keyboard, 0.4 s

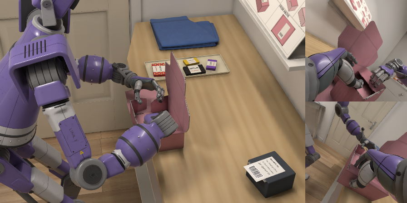R -5 1215 1356, -4 98 18, -21 -19 96, 48, tips 15 16 124, 21 78 126, 4 80 125, -13 77 121. L -11 1185 1541, 13 18 -97, -96 27 -8, 57, tips 15 -12 123, 22 -85 125, 4 -84 126, -12 -85 122. Base. Camera 2023, 0 61 79, 100 0 0

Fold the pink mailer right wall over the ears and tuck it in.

R> d1 f15 s4 k6 l2 x20 thumb 1 7 -1 index 0 -6 -1 middle 0 -6 -1 ring 0 -6 0 L> z6 thumb 1 0 -1 ring -1 2 0
